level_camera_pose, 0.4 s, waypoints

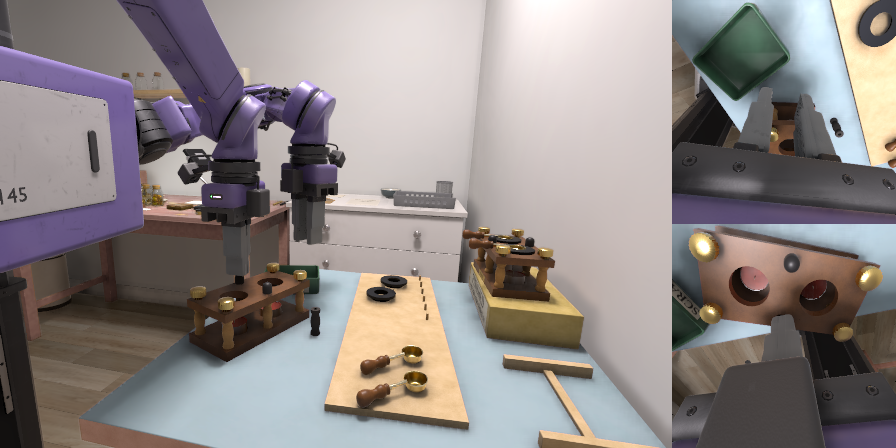R -141 170 515, 0 100 0, -26 0 -97, 0. L -46 146 623, 0 100 0, 71 0 -70, 25. Base. Camera 263, 0 20 98, 100 -2 0
R465542379500600500474500403000 L489537406500600500571500430025 B500500500

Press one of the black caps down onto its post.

R465547379500600500474500403000 L488537406
